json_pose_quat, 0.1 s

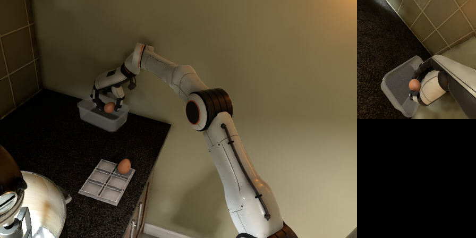R 675 -525 969, -2 -15 -99, 99 15 -4, 37, tips 21 37 176, 34 95 178, 9 95 177, -15 61 79, -31 59 72. Camera 282 359 1651, 8 -81 -59, -96 -23 17
{"arm": {"position": [0.675, -0.525, 0.969], "rotation": [0.042, 0.649, 0.757, -0.063], "gripper": 0.037, "thumb": [0.021, 0.037, 0.176], "index": [0.034, 0.095, 0.178], "middle": [0.009, 0.095, 0.177], "ring": [-0.015, 0.061, 0.079], "little": [-0.031, 0.059, 0.072]}}

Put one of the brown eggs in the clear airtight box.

{"arm": {"position": [0.675, -0.525, 0.958], "rotation": [0.044, 0.649, 0.757, -0.062], "gripper": 0.022, "thumb": [0.022, 0.047, 0.174], "index": [0.033, 0.089, 0.177], "middle": [0.009, 0.092, 0.176], "ring": [-0.015, 0.062, 0.079], "little": [-0.030, 0.059, 0.073]}}
